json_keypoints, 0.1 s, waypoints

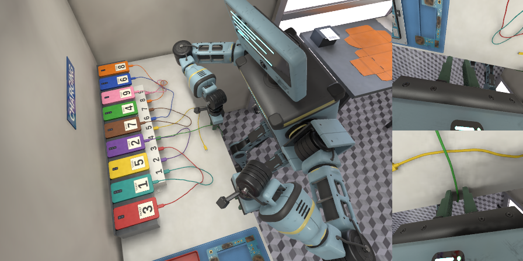R 294 -100 865, 0 1 -100, -1 -100 -1, 23. L 370 343 1092, 1 2 -100, -2 -100 -2, 23. Base. Camera 566 494 1857, -15 -51 -85, -96 29 0
{"right": {"points": [294.4, -101.4, 985.3, 294.7, -79.1, 865.5, 294.1, -121.8, 865.1]}, "left": {"points": [368.9, 340.8, 1212.2, 369.7, 321.0, 1091.9, 370.6, 364.3, 1092.5]}, "base": [0.0, 0.0, 0.000]}

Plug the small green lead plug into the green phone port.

{"right": {"points": [293.4, -102.3, 986.3, 294.3, -81.5, 866.6, 293.9, -119.7, 866.1]}, "left": {"points": [368.1, 340.4, 1211.8, 370.1, 321.1, 1091.4, 371.1, 364.3, 1092.3]}, "base": [-0.1, 0.0, 0.000]}
